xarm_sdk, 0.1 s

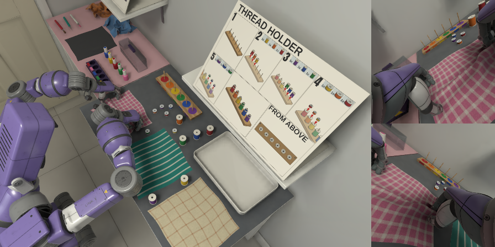R 626 45 16, 2 0 -100, 100 -7 2, 1, tips 16 41 123, 21 57 124, 4 58 124, -13 54 121. L 633 240 15, 1 0 -100, -100 7 -1, 56, tips 15 -11 124, 21 -80 125, 4 -84 125, -13 -80 122. Base. Camera 349 -653 1081, 37 43 -83, 76 -65 0
right.set_servo_cartesian([626.5, 44.6, 15.8, 179.0, 0.0, 85.9])
right.set_gripper_position(13)
right.move_thumb(16.1, 41.0, 122.6)
right.move_index(20.6, 56.7, 124.3)
right.move_middle(4.0, 58.2, 124.4)
right.move_ring(-12.6, 54.4, 121.3)
left.set_servo_cartesian([632.9, 240.5, 14.9, -179.3, -0.1, -93.8])
left.set_gripper_position(493)
left.move_thumb(14.8, -11.3, 124.3)
left.move_index(20.9, -80.3, 125.4)
left.move_middle(4.3, -83.7, 125.1)
left.move_ring(-12.5, -79.9, 121.7)
base.move(0.0, 0.0, 0.0)

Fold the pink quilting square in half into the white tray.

right.set_servo_cartesian([626.9, 44.6, 15.5, 179.0, 0.0, 85.9])
right.set_gripper_position(0)
right.move_thumb(16.1, 42.2, 122.1)
right.move_index(20.5, 55.8, 123.7)
right.move_middle(4.0, 58.7, 124.3)
right.move_ring(-12.6, 54.3, 121.3)
left.set_servo_cartesian([634.6, 240.8, 13.7, -179.1, -0.1, -93.8])
left.set_gripper_position(381)
left.move_thumb(15.8, -21.4, 124.3)
left.move_index(20.9, -76.3, 125.4)
left.move_middle(4.3, -81.4, 125.1)
left.move_ring(-12.5, -76.9, 121.7)
